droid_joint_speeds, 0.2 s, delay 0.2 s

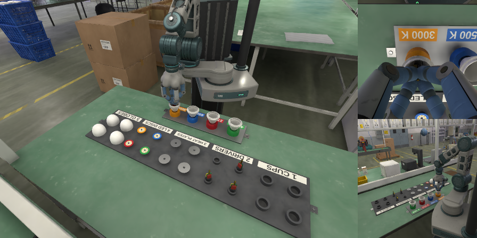R joints 102 -76 -9 145 0 44 -39, 225 -258 85, 0 0 -100, 97 23 0, 1, tips 0 -9 157, 10 0 157, 0 11 157, -10 0 158. Torso joints 538. Base. Camera 926 -264 575, -75 3 -66, 7 100 -3

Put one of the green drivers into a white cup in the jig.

[0.78, -0.87, 0.52, -0.46, 0.00, -0.06, 0.09, 1.00, 0.000, 0.000, 0.000, 0.000, 0.000, 0.000, 0.000, 0.000, 0.000, 0.000, 0.000, 0.000, -0.001, 0.000, 0.000, 0.00]
